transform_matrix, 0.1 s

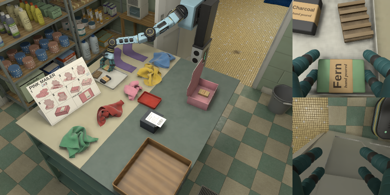R 81 -586 72, 0 0 -100, -5 100 0, 57, tips 18 -37 131, 19 36 131, -19 37 131, -19 -37 131. L 395 793 30, -2 53 -85, 100 3 0, 66, tips 19 41 131, 19 -41 131, -19 -45 131, -19 45 131. Base. Camera -695 1829 1233, 38 -57 -73, -83 -56 1
right matrix: -0.999 -0.049 0.001 0.081 -0.049 0.999 -0.001 -0.586 0.000 -0.002 -1.000 0.072; gripper: 0.057; thumb: 0.018 -0.037 0.131; index: 0.019 0.036 0.131; middle: -0.019 0.037 0.131; ring: -0.019 -0.037 0.131
left matrix: -0.024 1.000 -0.018 0.395 0.847 0.030 0.531 0.793 0.531 -0.002 -0.847 0.030; gripper: 0.066; thumb: 0.019 0.041 0.131; index: 0.019 -0.041 0.131; middle: -0.019 -0.045 0.131; ring: -0.019 0.045 0.131
base: 0.000 0.000 0.000

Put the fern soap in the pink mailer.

right matrix: -0.999 -0.049 0.001 0.081 -0.049 0.999 -0.001 -0.586 -0.001 -0.001 -1.000 0.072; index: 0.019 0.037 0.131; ring: -0.019 -0.036 0.131
left matrix: -0.024 1.000 -0.018 0.395 0.847 0.030 0.530 0.793 0.531 -0.002 -0.848 0.054; gripper: 0.067; thumb: 0.019 0.042 0.131; index: 0.019 -0.042 0.131; middle: -0.019 -0.033 0.131; ring: -0.019 0.033 0.131
